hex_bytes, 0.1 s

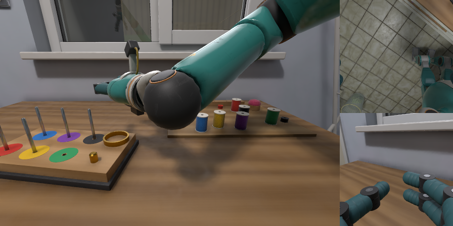R -133 59 372, -58 4 81, 81 -2 58, 16, tips 0 -17 146, 12 16 147, -12 16 146. L -467 -287 -78, 0 100 0, 83 0 56, 126, tips 0 75 145, 12 -74 147, -12 -74 147. Base. Head -34 20. Camera 193, 0 34 94, 100 0 0

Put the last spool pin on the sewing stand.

7DC90087673B81280AE08800800800800800800800800800800800800800800800000800800800800800800800800800800800800800800
